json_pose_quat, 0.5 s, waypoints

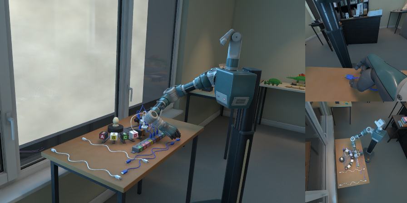R 335 -101 44, -58 -36 -73, -55 84 2, 20, tips 15 22 124, 15 71 125, 6 43 74, -10 40 66, -22 39 59. Base. Camera 959 1428 714, -27 -93 -26, -96 26 7
{"arm": {"position": [0.335, -0.101, 0.044], "rotation": [0.355, 0.269, -0.890, 0.097], "gripper": 0.020, "thumb": [0.015, 0.022, 0.124], "index": [0.015, 0.071, 0.125], "middle": [0.006, 0.043, 0.074], "ring": [-0.010, 0.040, 0.066], "little": [-0.022, 0.039, 0.059]}, "base": [0.000, 0.000, 0.000]}

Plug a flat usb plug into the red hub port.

{"arm": {"position": [0.322, -0.110, 0.015], "rotation": [0.356, 0.281, -0.887, 0.091], "thumb": [0.016, 0.021, 0.124], "ring": [-0.010, 0.040, 0.065], "little": [-0.021, 0.039, 0.059]}}
